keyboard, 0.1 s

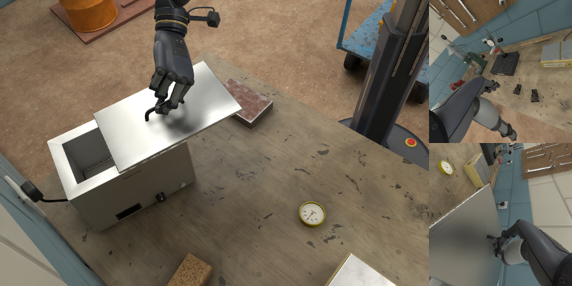R -153 540 481, -53 76 -37, 49 -8 -87, 0, tips 15 38 124, 23 49 125, 6 55 125, -10 42 56, -22 41 52. L 562 489 355, 0 100 0, -5 0 100, 96, tips 15 12 123, 21 -106 124, 4 -106 125, -13 -107 122, -28 -104 102. Camera 827, -8 81 58, 100 9 0

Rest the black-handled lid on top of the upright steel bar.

R> a23 r2 s1
